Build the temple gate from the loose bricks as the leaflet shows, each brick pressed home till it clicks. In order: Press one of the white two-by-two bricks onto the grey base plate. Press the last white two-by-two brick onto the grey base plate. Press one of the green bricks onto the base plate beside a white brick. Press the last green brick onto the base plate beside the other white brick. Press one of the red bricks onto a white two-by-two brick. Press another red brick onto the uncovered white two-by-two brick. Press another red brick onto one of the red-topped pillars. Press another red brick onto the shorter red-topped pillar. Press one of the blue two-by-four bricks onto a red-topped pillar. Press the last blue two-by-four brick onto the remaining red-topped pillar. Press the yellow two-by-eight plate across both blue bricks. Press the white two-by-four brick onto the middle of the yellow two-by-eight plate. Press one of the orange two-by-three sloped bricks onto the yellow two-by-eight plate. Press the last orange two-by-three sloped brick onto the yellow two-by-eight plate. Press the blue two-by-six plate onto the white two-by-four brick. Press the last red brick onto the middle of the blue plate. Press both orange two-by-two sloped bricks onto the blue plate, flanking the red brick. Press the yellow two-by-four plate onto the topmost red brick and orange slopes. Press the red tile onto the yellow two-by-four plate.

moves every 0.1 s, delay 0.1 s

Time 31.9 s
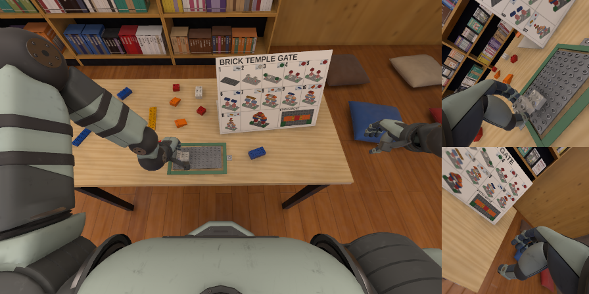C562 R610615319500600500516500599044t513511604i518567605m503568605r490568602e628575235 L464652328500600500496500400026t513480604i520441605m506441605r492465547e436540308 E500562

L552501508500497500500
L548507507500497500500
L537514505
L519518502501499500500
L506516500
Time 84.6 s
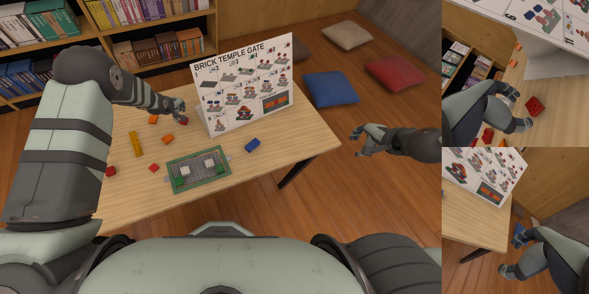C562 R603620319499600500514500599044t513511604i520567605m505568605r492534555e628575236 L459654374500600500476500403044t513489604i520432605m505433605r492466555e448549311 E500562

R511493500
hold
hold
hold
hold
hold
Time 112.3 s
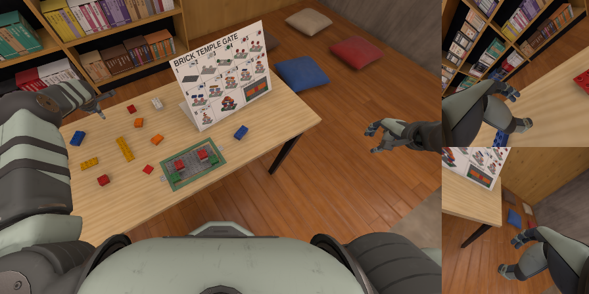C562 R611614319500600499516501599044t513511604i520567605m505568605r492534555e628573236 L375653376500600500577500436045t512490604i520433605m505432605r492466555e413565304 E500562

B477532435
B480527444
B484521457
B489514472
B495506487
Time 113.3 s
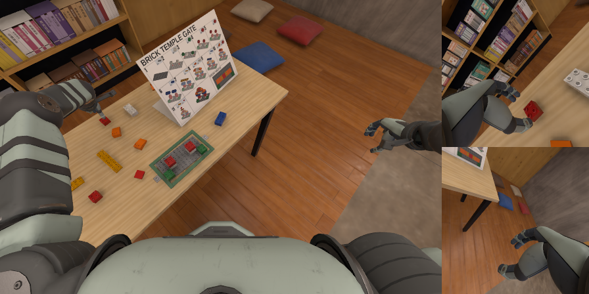C562 R611614319500600499516501599044t513511604i520567605m505568605r492534555e628573235 L375653376500600500577500436045t512490604i520433605m505432605r492466555e413565304 E500562

hold
hold
L496503495500497500500
L492505491500495500500
L494504493500496500500
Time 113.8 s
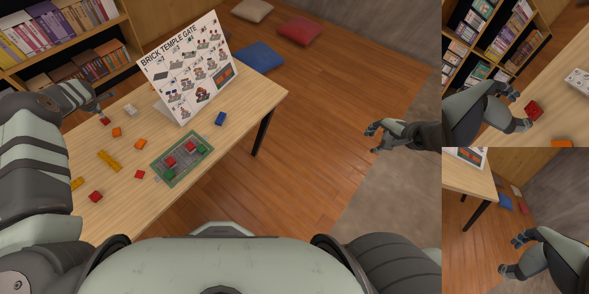C562 R611614319500600499516501599044t513511604i520567605m505568605r492534555e628573236 L375653375500600500578500437045t512490604i520433605m505432605r492466555e413565304 E500562

L498502497
hold
hold
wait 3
L501500500
hold
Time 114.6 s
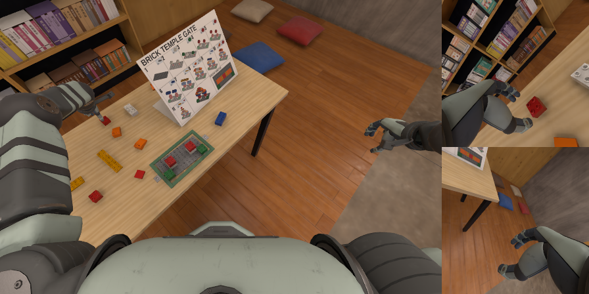C562 R611614319500600499516501599044t513511604i520567605m505568605r492534555e628573236 L373654374500600500580500440045t512490604i520433605m505432605r492466555e413566304 E500562

hold
hold
L501507502500503500500
L503514505500506500500
L503519505500506500500
L501520503501504501500
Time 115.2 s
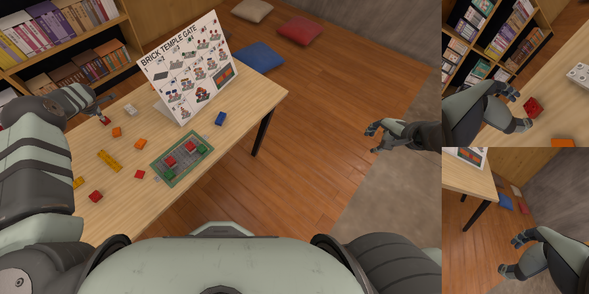C562 R611614319500600499516501599044t513511604i520567605m505568605r492534555e628573236 L374657375500600500577500437045t512490604i520433605m505432605r492466555e413569304 E500562

L501517501
L500512500500501500500
L500506499
hold
hold
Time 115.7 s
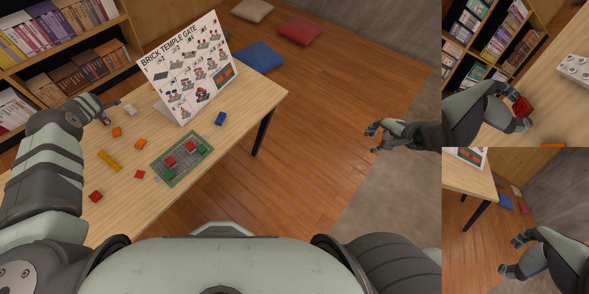C562 R611614319500600499516501599044t513511604i520567605m505568605r492534555e628573236 L375664376500600500575500433045t512490604i520433605m505432605r492466555e416577304 E500562

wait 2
Lt501496500i500503500m500503500
Lt501492500i500507500m500507500
Lt500489500i500510500m500510500
Lt500489500i500511500m500511500
Lt500499500i500501500m500501500
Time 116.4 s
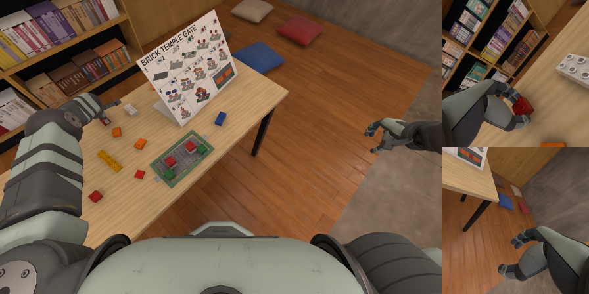C562 R611614319500600499516501599044t513511604i520567605m505568605r492534555e628573236 L375664376500600500575500434030t513482604i520440605m505440605r492466555e415577304 E500562

L500501500t501491498i499504499m500503498r500500499
Lt502480494i498507497m500507496r500500497
Lt503476492i498511497m500510496
hold
Lt502477492i499514496m500512496r500500498
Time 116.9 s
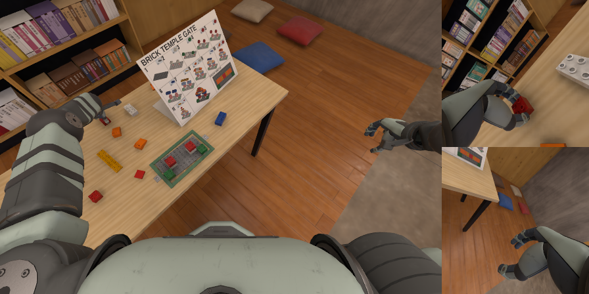C562 R611614319500600499516501599044t513511604i520567605m505568605r492534555e628573236 L375664376500600500575500434026t513479604i520441605m505441604r492466553e416578304 E500562

Lr500500498
Lr500500498
Lr500500498
L501495498
L502486497r500499498
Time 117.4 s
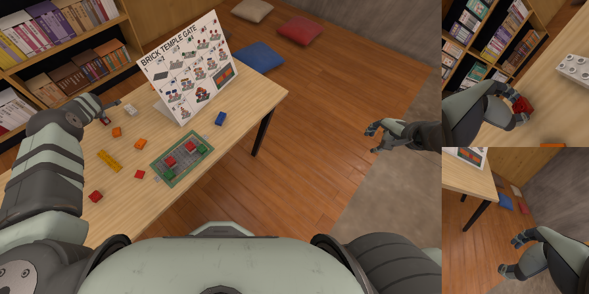C562 R611614319500600499516501599044t513511604i520567605m505568605r492534555e628573236 L375664376500600500575500433026t513480604i520441605m506441605r492466550e416578304 E500562

L510479491
L524479482
L536482475500501500500i498513497r500499498e487456492
L543488470500502500500e490462490
L546493468500502499500
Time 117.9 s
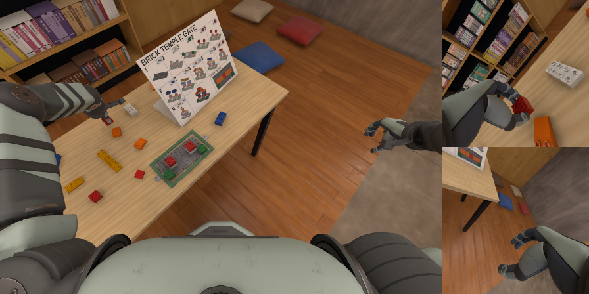C562 R611614319500600499516501599044t513511604i520567605m505568605r492534555e628573236 L386653368499600501574501433026t513480604i520441605m506441605r492465548e411558302 E500562

L546495468499502499500
L546496468499502499500
L547494469500502500500
L546494468500502500500
L546495468499502500500
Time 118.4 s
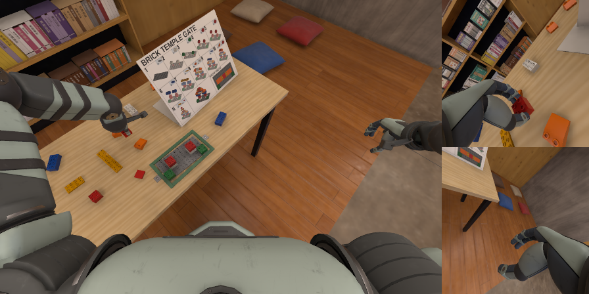C562 R611614319500600499516501599044t513511604i520567605m505568605r492534555e628573236 L411650351500600501571501430026t513480604i520441605m506441605r492464547e412546301 E500562

L545495469499502500500
L545495469500502500500
L546494468500502500500
L546494468500502500500
L544496469500502500500
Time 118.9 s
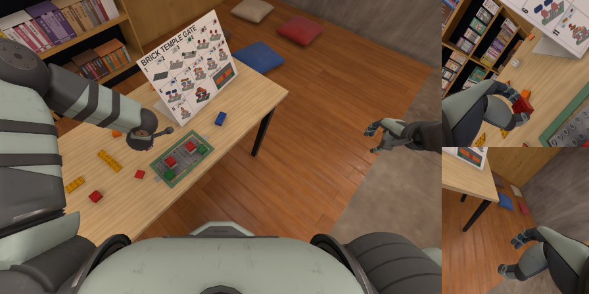C562 R611614319500600499516501599044t513511604i520567605m505568605r492534555e628573236 L433647336499600501569501427026t513480604i520441605m506441605r492464547e425541305 E500562

L542498471
L535502476499501499500
L523508484
L512510491e522507502
L504506496e515501500
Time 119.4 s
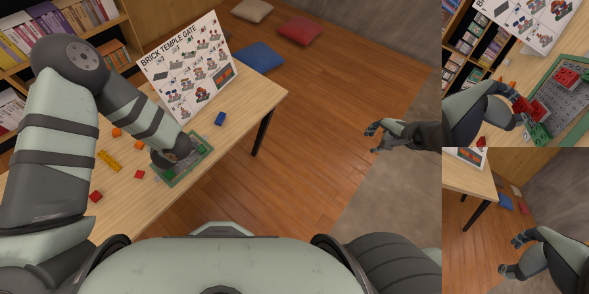C562 R611614319500600499516501599044t513511604i520567605m505568605r492534555e628573236 L453648322500600500567500426026t513480604i520441605m506441605r492464547e445543310 E500562

Le509497499
Le507496498
Le507496498
hold
hold
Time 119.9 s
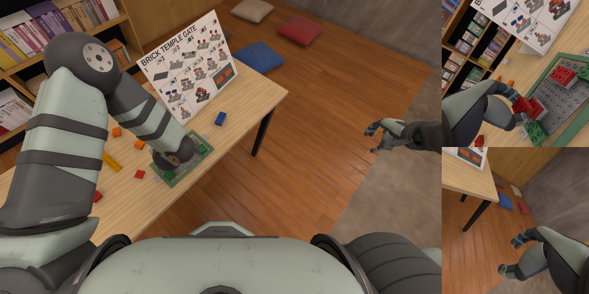C562 R611614319500600499516501599044t513511604i520567605m505568605r492534555e628573236 L454648322500600500567500426026t513480604i520441605m506441605r492464547e451543310 E500562

L499501499500500500500
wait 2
L500507502501499501500
L500513505502498501500t502474491i499515496m499513496
L500511505t502473491
L500506502t502473490
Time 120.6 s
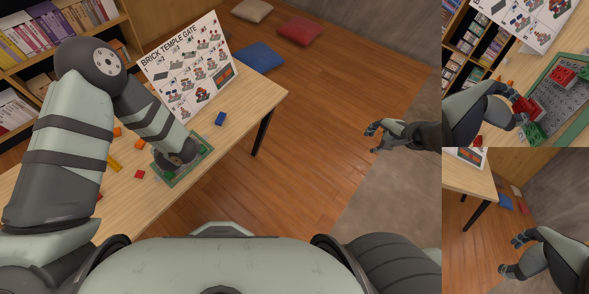C562 R611614319500600499516501599044t513511604i520567605m505568605r492534555e628573236 L454651323499600501568502427026t513480604i520441605m505441605r492464547e453545310 E500562

L498503501m499514495
L497503500
L497503498
L498503496
L500503496
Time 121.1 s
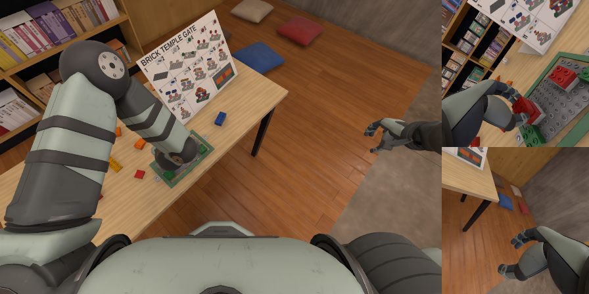C562 R611614319500600499516501599044t513511604i520567605m505568605r492534555e628573236 L454652324499600502568502427026t512480604i521442605m505441605r492464547e452546311 E500562

L502503496
L502503498
L501503501
L498502501
L497502500500500500500
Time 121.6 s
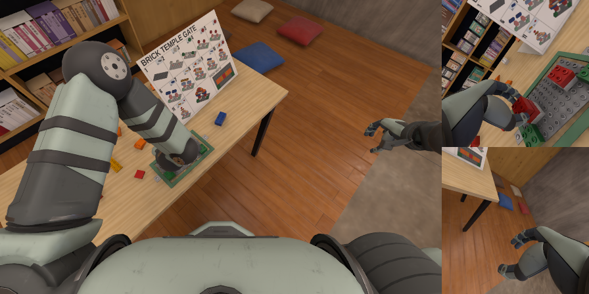C562 R611614319500600499516501599044t513511604i520567605m505568605r492534555e628573236 L454652324499600502568502427026t512480604i521442605m504441605r492464547e453546311 E500562

L497503499
L498503497
L499504497
L500505498
L500506499
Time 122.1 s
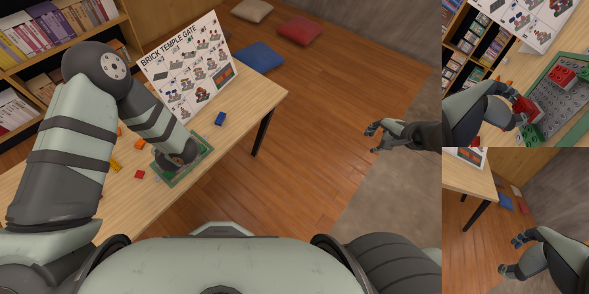C562 R611614319500600499516501599044t513511604i520567605m505568605r492534555e628573236 L454653324499600502568502427026t513480604i521442605m504441605r492464547e453547311 E500562

L500508498
L499509498
L499509498
L499510498
L499510498
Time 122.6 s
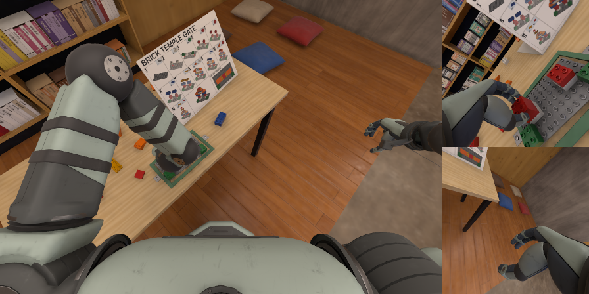C561 R611614319500600499516501599044t513511604i520567605m505568605r492534555e628573236 L454654324498600502568503427026t512480604i521442605m504441605r492464547e453548311 E500562

L499511498
L500510498
L500508498
L500505498
hold
hold
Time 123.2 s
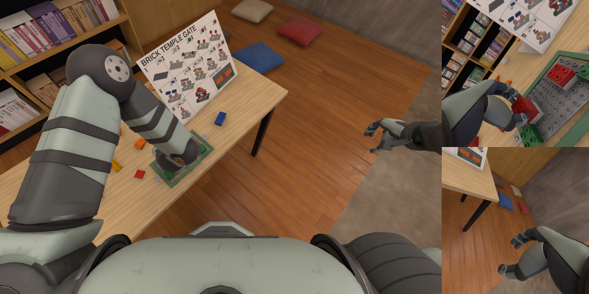C561 R611614319500600499516501599044t513511604i520567605m505568605r492534555e628573236 L454654324498600502568503427026t512480604i521442605m504442604r492464547e453548311 E500562

hold
L499504498t501485496i499507498m500507498
L500502498t500501500i500501500m500501500
L500501498i500499500m500499500
hold
L500501498t500500499i500499500m500499500
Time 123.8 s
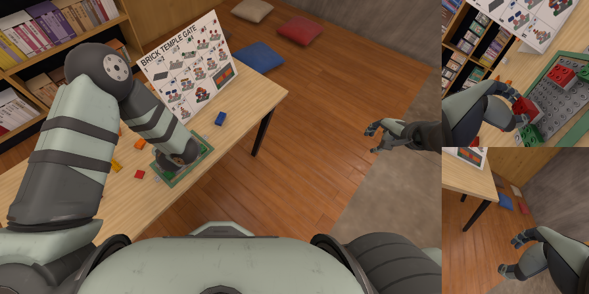C562 R611614319500600499516501599044t513511604i520567605m505568605r492534555e628573236 L454653324499600502568502427029t512482604i521441605m504441605r492464547e454547311 E500562

L499499498t500501500i500499500m500499500
L495490498t500505500i500495500m500495500
L488482497t500509500i499492500m500492500r500501504
L472484493500499500500t500506500i499494500r500502505
L456491490500497500500m501497500r500502506
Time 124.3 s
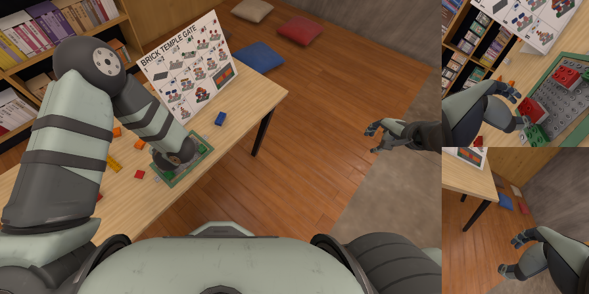C562 R611614319500600499516501599044t513511604i520567605m505568605r492534555e628573236 L452649323499600501568502427038t512486604i521436605m505436605r492465547e451543310 E500562

L447498488500496500500t500500501r500501505e451494494
L445503487500495500500
L445505487499495500500r500500502
L445504487499495499500
L445504486500495499500r500500501
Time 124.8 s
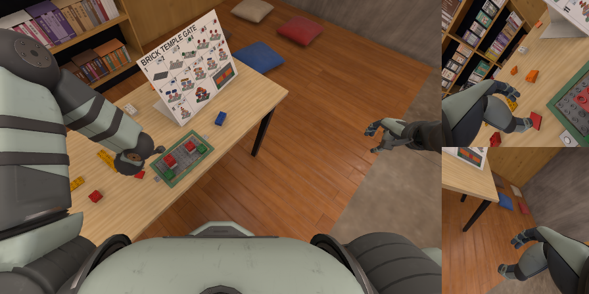C562 R611614319500600499516501599044t513511604i520567605m505568605r492534555e628573236 L425647317498600501573502432044t512489605i520433605m505432605r492466555e427539305 E500562

L445505487500495500500
L445505487500495500500
L445504487500495500500
L446505487500495500500e457501452
L446505487499495499500
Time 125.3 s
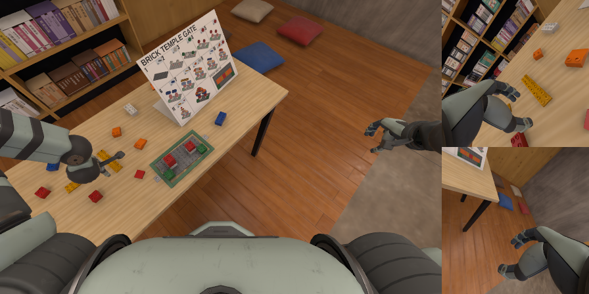C562 R611614319500600499516501599044t513511604i520567605m505568605r492534555e628573236 L396649311499600501580501440044t512489605i520433605m505432605r492466555e397538285 E500562

L446505487499495499500
L446504488500495500500
L446504488500495500500
L446504488500495500500
L446504488500495500500
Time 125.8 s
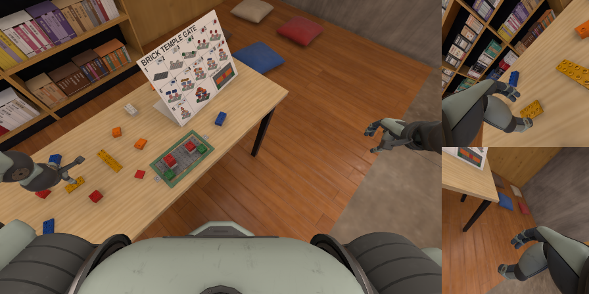C562 R611614319500600499516501599044t513511604i520567605m505568605r492534555e628573236 L366651305500600500585500447044t512489605i520433605m505432605r492466555e385538267 E500562

L450504488500496500500e492509488
L460503491500497500500
L473503493
L486502496
hold
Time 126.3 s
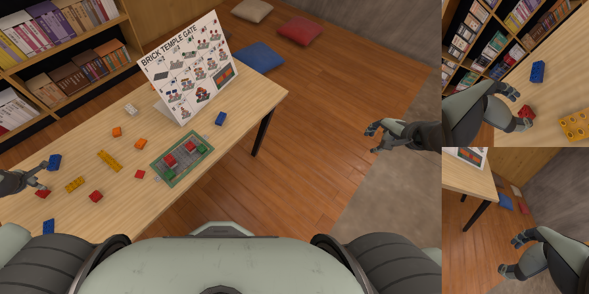C562 R611614319500600499516501599044t513511604i520567605m505568605r492534555e628573236 L343653300501600500588499453044t512489605i520433605m505432605r492466555e382542262 E500562

hold
hold
B498501501
B494503503
B492504504
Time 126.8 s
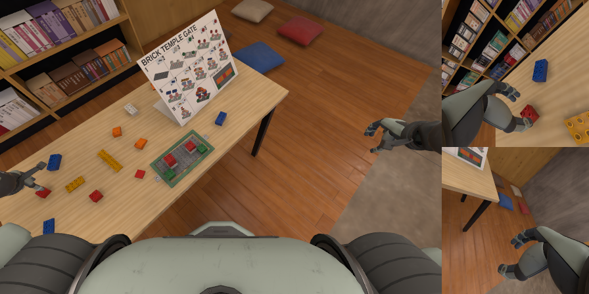C562 R611614319500600499516501599044t513511604i520567605m505568605r492534555e628573236 L342653300500600500588499453044t512489605i520433605m505432605r492466555e381542262 E500562

hold
hold
hold
L501503502500498501500
L501506501500497501500
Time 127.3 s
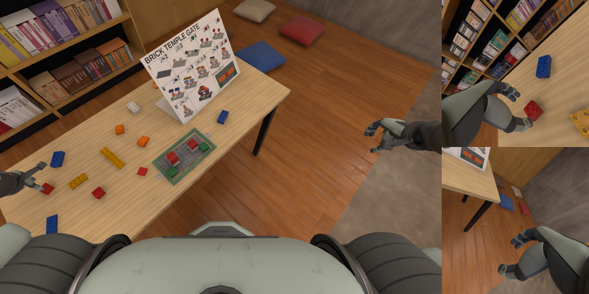C562 R611614319500600499516501599044t513511604i520567605m505568605r492534555e628573235 L342653300500600500588500453044t512489605i520433605m505432605r492466555e381542261 E500562

hold
L500502500
hold
hold
hold
hold
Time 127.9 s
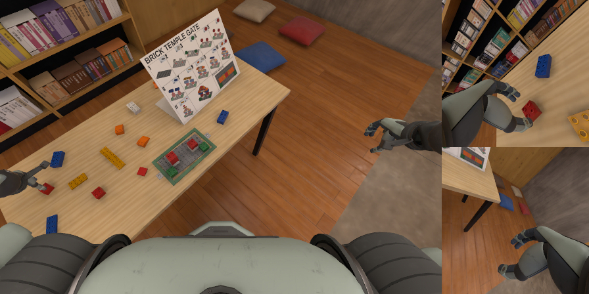C562 R611614319500600499516501599044t513511604i520567605m505568605r492534555e628573236 L342654300500600500589500455044t512489605i520433605m505432605r492466555e381544262 E500562

hold
L500501499
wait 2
L498512498501502500500
L497523497501504499500
L497524497
L498519499500501500500
L500510500
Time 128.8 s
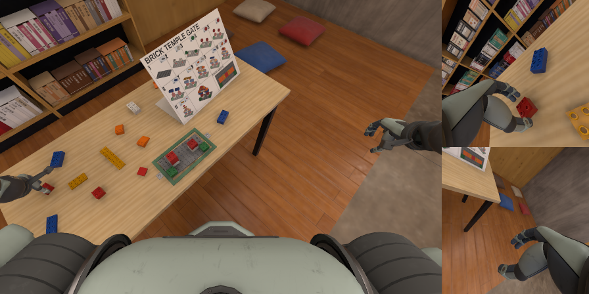C562 R611614319500600499516501599044t513511604i520567605m505568605r492534555e628573236 L341661300501600500588499452044t512489605i520433605m505432605r492466555e379550261 E500562

hold
hold
L500501499
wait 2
Lt500497500i500504500m500503500
Lt500493500i500507500m500507500
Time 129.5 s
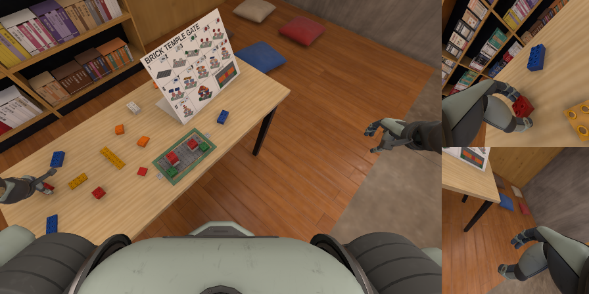C562 R611614319500600499516501599044t513511604i520567605m505568605r492534555e628573236 L341664300500600500588500452044t512489605i520433605m505432605r492466555e378553260 E500562

Lt500490500i500510500m500510500
Lt500489500i500511500m500511500
Lt500493500i500505500m500505500
Lt501495498m500501499
Lt502485496i499506498m499505498r500499498
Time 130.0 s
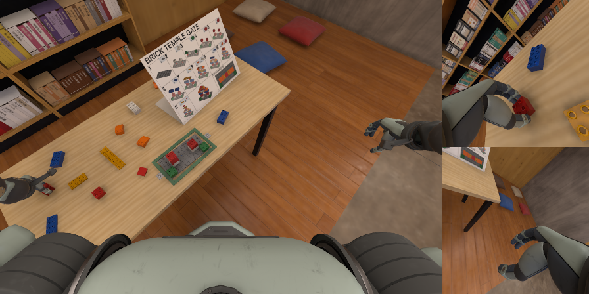C562 R611614319500600499516501599044t513511604i520567605m505568605r492534555e628573236 L341663300500600500588500452028t512483605i520442606m506442606r492466555e378553260 E500562

Lt503476492i498511496m499510496r500500497
Lt503474492i498513496m499512496
Lt503474492i498514496m500513496r500500498
Lr500500498
Lr500500498
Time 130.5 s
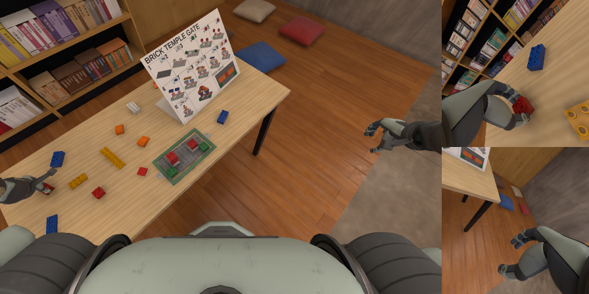C562 R611614319500600499516501599044t513511604i520567605m505568605r492534555e628573236 L341664300500600500588500452026t513480604i520442605m505442605r492466553e378553260 E500562

Lt502474491m499512495r500500498
L501496500
L503487501r500500498
L513480505
L529478509500501500500
L542482513500502500500r500499498
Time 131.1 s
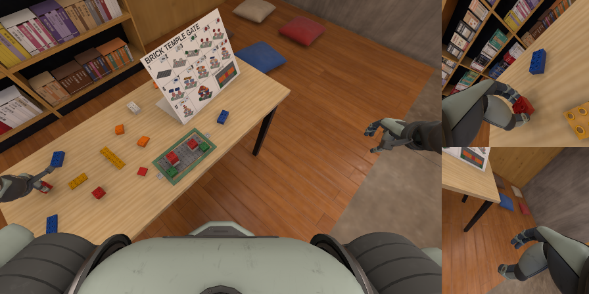C562 R611614319500600499516501599044t513511604i520567605m505568605r492534555e628573236 L344659301500600500588500452026t512480604i520442605m505442605r492466549e380548262 E500562

L549488515500503500500e508485509
L551493516500504500500
L551494516500504500500
L551495516500504500500r500499500
L551495517500504500500
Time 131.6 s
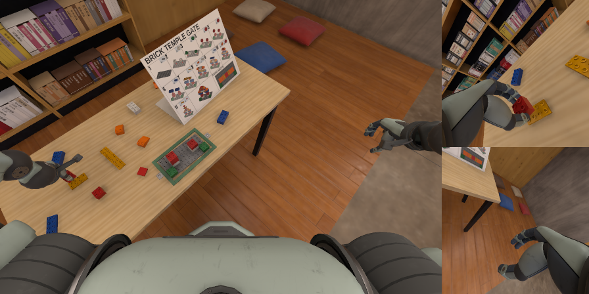C562 R611614319500600499516501599044t513511604i520567605m505568605r492534555e628573236 L369652309500600500585500447026t512480604i520442605m505442605r492465547e385540268 E500562

L551495517500504500500
L551494517500504500500
L552495516500505500500
L552495516500505500500
L551495516500504499500
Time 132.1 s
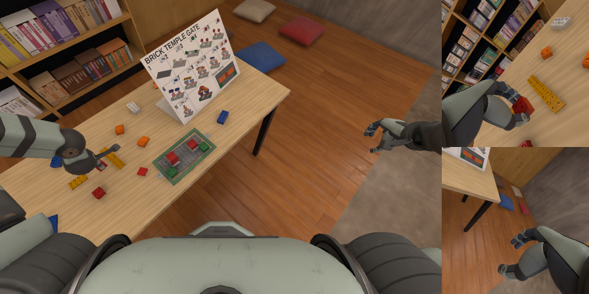C562 R611614319500600499516501599044t513511604i520567605m505568605r492534555e628573236 L397649318500600500580500440026t512480604i520442605m505442605r492464547e397539286 E500562

L551494517500504499500
L551494517500504500500
L551495516500504500500
L551495516500504500500e542500517
L551495517500504500500
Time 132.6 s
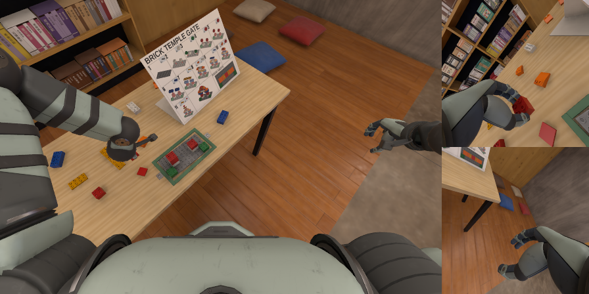C562 R611614319500600499516501599044t513511604i520567605m505568605r492534555e628573236 L425646327500600500575500434026t512480604i520442605m505442605r492464547e421538303 E500562

L551495517500504500500
L551494516501504500500t501475491
L551494516501504500500
L551495517500504500500
L549500516500504500500
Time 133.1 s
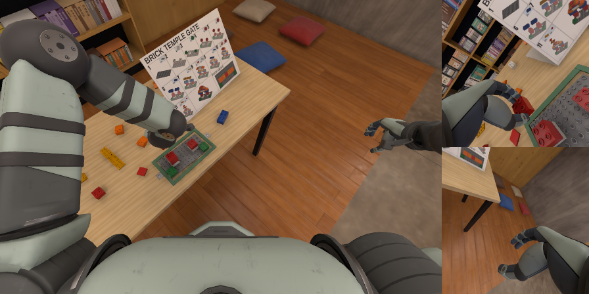C562 R611614319500600499516501599044t513511604i520567605m505568605r492534555e628573236 L453642336500600501570500429026t511480604i520442605m505442605r492464547e444537308 E500562

L545507514500503500500
L534514511500502499500
L517518505
L504516501
L500508500501500500500
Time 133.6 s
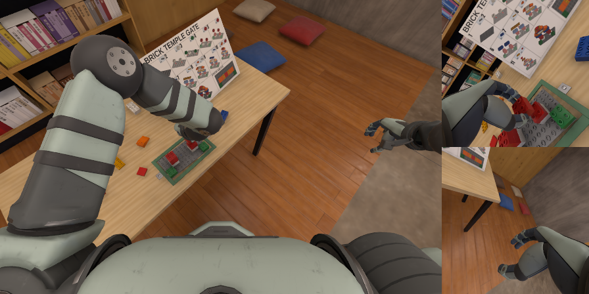C562 R611614319500600499516501599044t513511604i520567605m505568605r492534555e627573236 L473647342500600500567499426026t511480604i520442605m505442605r492464547e460544309 E500562

hold
hold
hold
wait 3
L498501499
hold
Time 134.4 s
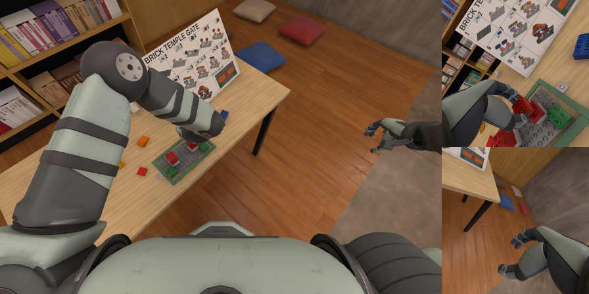C562 R611614319500600499516501599044t513511604i520567605m505568605r492534555e628573236 L473648342500600500567500426026t511480604i520442605m505442605r492464547e461546309 E500562

hold
hold
L500506499499497501500t504472490i499515495m500514494
L501512500499495503500t504471490
L501511501
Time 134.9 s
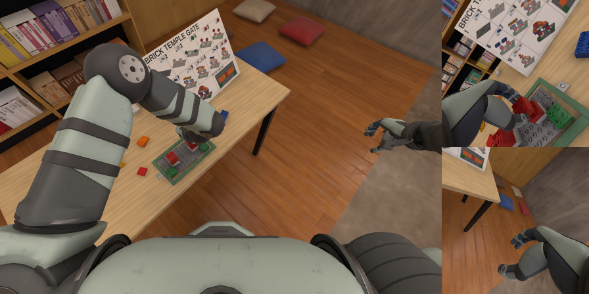C562 R611614319500600499516501599044t513511604i520567605m505568605r492534555e628573236 L473650342499600499569500428026t511480604i520443605m505442605r492464547e461547310 E500562

L501506501
L499503500
L497502499
L496502498
L498502496
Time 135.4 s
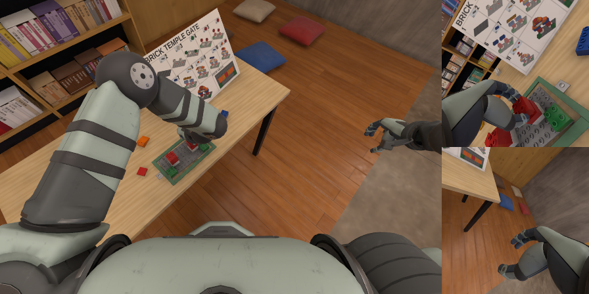C562 R611614319500600499516501599044t513511604i520567605m505568605r492534555e628573236 L473652343498600499570501429026t511481604i521443605m506442605r492464547e463550310 E500562

L501502496500499500500
L503502497
L503502500
L501502502t505470489m499514494
L498502502
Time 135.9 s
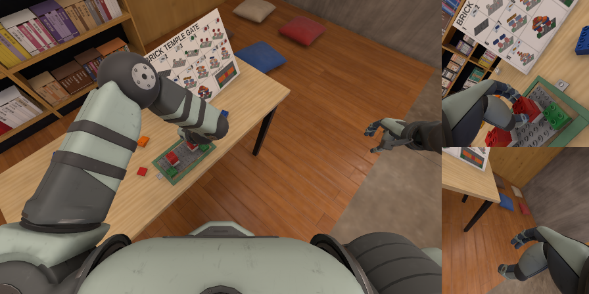C562 R611614319500600499516501599044t513511604i520567605m505568605r492534555e628573236 L474652342498600499571501429026t511481604i521443605m506442605r492464547e464550310 E500562

L496502500
hold
L498502497
L499503497e497502501
L500504499
